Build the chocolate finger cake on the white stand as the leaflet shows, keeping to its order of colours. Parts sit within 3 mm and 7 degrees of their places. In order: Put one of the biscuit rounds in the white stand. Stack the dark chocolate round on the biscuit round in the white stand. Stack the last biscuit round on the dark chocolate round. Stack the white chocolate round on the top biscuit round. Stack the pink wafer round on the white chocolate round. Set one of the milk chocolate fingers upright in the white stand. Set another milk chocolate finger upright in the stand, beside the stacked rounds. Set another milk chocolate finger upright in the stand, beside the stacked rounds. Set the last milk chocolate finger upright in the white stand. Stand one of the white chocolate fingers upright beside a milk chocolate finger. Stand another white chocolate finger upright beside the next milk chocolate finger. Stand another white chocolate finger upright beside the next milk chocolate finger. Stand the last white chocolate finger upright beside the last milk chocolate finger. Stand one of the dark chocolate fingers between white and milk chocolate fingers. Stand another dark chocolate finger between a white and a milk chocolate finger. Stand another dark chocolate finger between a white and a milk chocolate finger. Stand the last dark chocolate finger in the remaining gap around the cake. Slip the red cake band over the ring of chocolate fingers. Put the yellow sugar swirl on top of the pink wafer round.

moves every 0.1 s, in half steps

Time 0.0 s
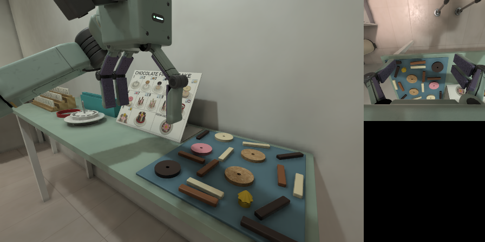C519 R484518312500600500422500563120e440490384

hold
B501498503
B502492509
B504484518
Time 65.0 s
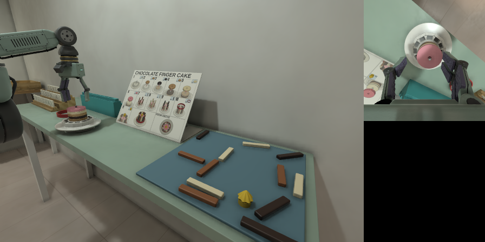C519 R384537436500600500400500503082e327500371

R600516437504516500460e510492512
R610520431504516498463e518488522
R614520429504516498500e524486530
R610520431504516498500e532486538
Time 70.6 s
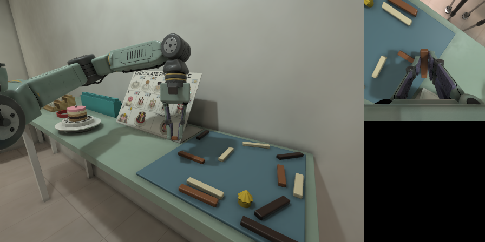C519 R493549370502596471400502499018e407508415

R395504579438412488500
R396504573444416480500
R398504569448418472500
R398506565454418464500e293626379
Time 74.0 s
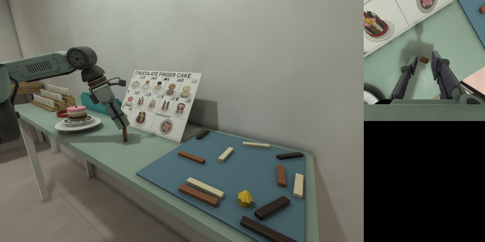C519 R444552404532594515544499410034e333518385

R510494502466420552500e618366577
R506496502466418540500e600392545
R504496502472416526500
R502498502482418512500e536482518
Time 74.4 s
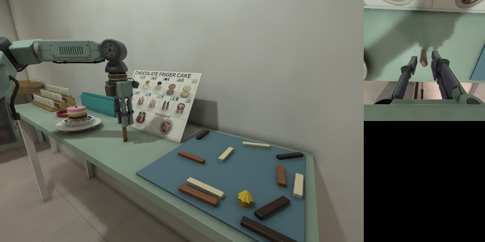C519 R445551404501600502587500450034e353495396

R500500502492422504500e514500510
R500502500498432500500
R500500500500446500500e500500500
R500500500500468500500e500518508
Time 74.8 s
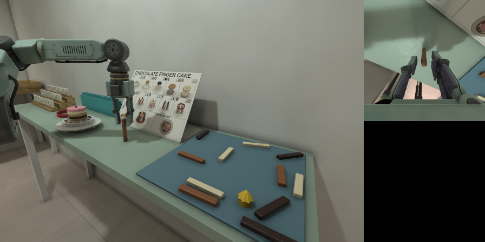C519 R445551404500600500600500493034e355495397

R500500500500484500500e500522510
R500500500
hold
hold
R500500500500500500476
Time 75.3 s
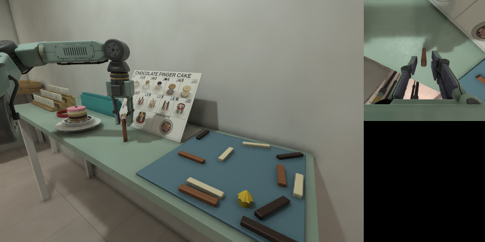C519 R445551404500600500600500497034e355497399

hold
R500500500
hold
hold
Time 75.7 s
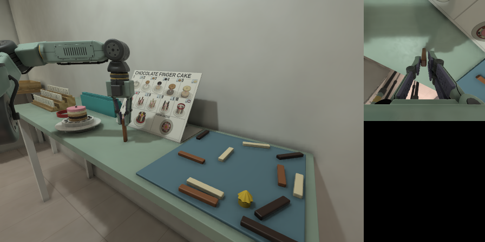C519 R445551404500600500600500497013e355497399

hold
R500500500500500500497
R500500500500500500497
hold
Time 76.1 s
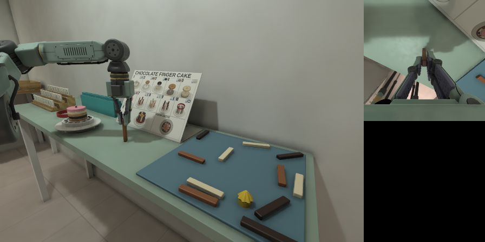C519 R445551404500600500600500497012e355497399

R492490502500502500500
R482474508500506500500
R454448520500514500500
R424422536500524500500
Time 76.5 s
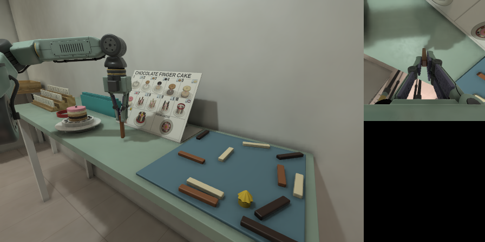C519 R441546406500600500600500492012e352497396

R396428547500532500500
R382452553500538500500e430510438
R376480555500540502500e432492424
R376494557500540502500e440490424
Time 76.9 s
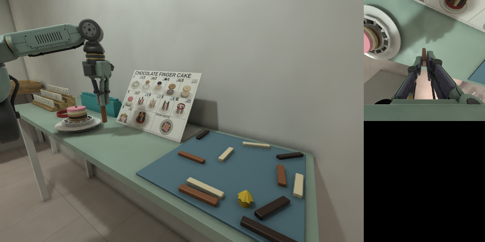C519 R422535416501600500596499471012e338498384

R380502555500538502500e450492430
R392504549500534502500e462508450
R418502539500526502500e476510468
R452502522500516502500e488500480
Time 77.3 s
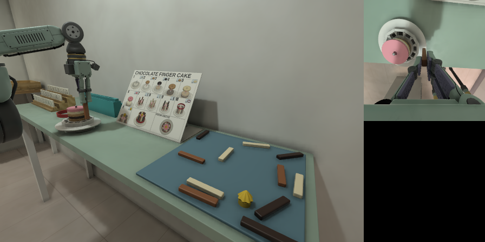C519 R398535426501600500585499447012e329499373

R478502512502508502500e496492488
R494500504
hold
hold
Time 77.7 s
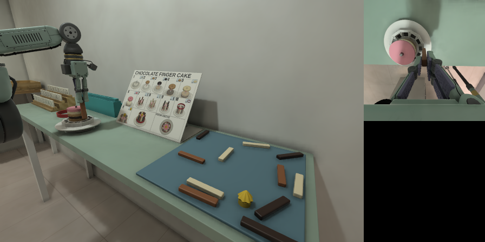C519 R394535429500600500582500443012e328498371

R496500504
R490502510
R486510512
R488520512
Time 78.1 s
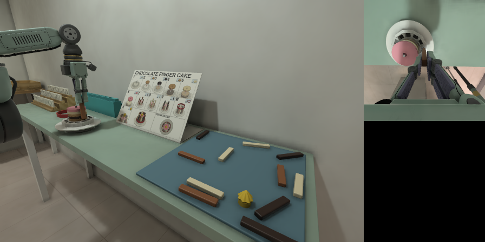C519 R392537430500600500582500443012e328499371

R492530508
R496536504
R500530500
R500518500
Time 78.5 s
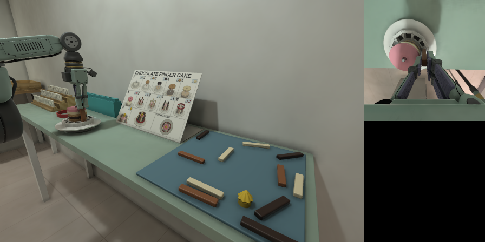C519 R391543431500600500582500443012e327502371

R500508500
hold
hold
R500500500500500500510
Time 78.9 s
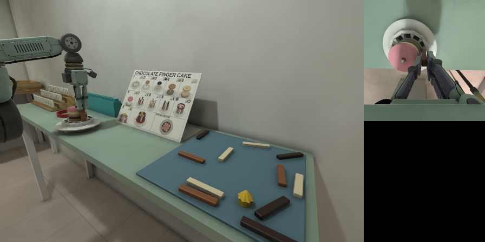C519 R391544431500600500582500443012e327503371

hold
hold
hold
R500498500
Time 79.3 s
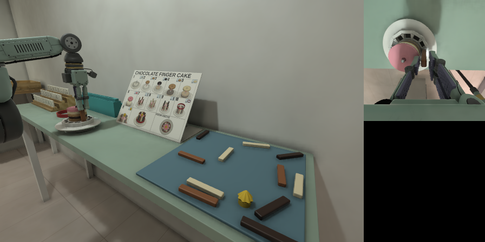C519 R391544431500600500582500443022e327503371

R500486500
R502472500
R504452498
R510442494500504500512
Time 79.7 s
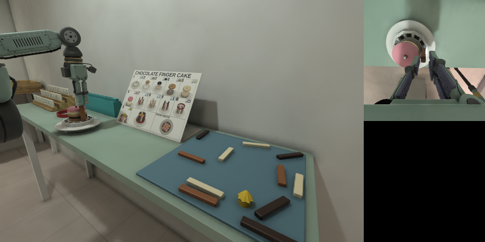C519 R392536431500600500582500443022e328500371

R534458482498512500500
R560488470496522502500
R586510457496532504500
R602520449496538504500
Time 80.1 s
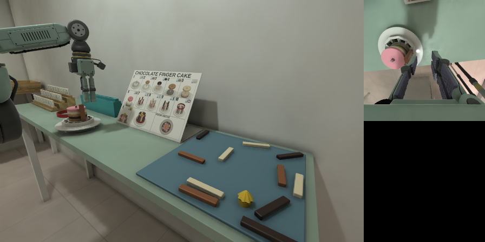C519 R405534424498600498570500429034e332496376

R610526445496540504500
R610528445496540504500
R612528443496540504500
R610526443496540504500
